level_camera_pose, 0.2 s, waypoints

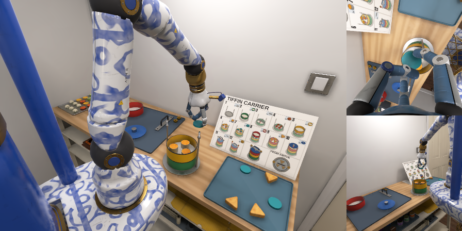R 124 386 653, 20 96 17, -76 26 -59, 40, tips 0 23 115, 27 14 148, -27 14 147. Base. Camera 648, 0 50 87, 100 0 0
R531597413520596517424526441040t500500500i500500500m500500500 B500500500

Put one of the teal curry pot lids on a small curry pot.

R523601418518596520434527430025i489499497m511498497
